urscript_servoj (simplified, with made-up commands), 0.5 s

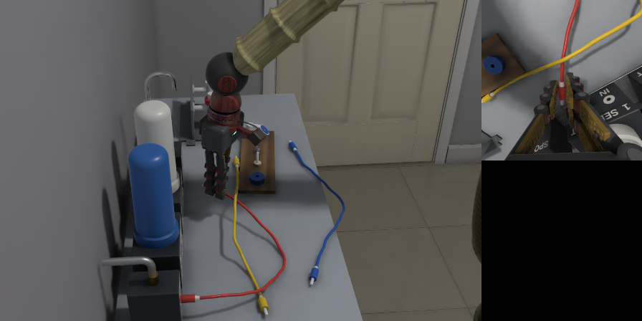R joints 28 47 21 65 -4 42 30, 687 -364 919, 6 -8 -99, 82 57 0, 13. Torso joints 317. Camera 1125 622 1717, -37 -74 -56, -89 45 -1
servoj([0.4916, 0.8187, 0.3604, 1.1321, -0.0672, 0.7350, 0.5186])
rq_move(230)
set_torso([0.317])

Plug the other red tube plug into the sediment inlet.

servoj([0.4605, 0.8096, 0.3628, 1.1392, -0.0224, 0.7175, 0.1588])
rq_move(255)
